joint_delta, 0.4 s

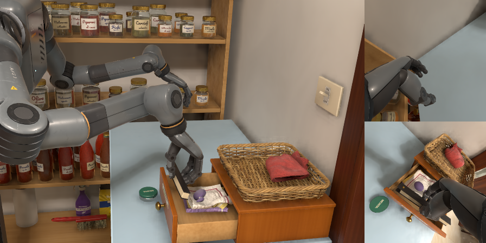R joints 19 65 -37 121 48 -74 46, 497 -248 128, -29 -3 -96, 95 9 -29, 12, tips 18 35 122, 25 63 124, 6 63 124, -14 63 121. L joints 8 34 -8 105 21 -72 26, 586 343 126, 0 -1 -100, -99 -12 0, 62, tips 17 -7 123, 27 -86 124, 6 -86 125, -16 -86 121. Torso joints 689. Base. Camera 342 -1144 630, 17 92 -36, 99 -16 4

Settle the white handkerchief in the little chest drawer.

R541463470398533507431488t502510497i499493498m500498499r500499500 L500500500501500500500499t500500500i500500500m500500500r500500500 B500500500
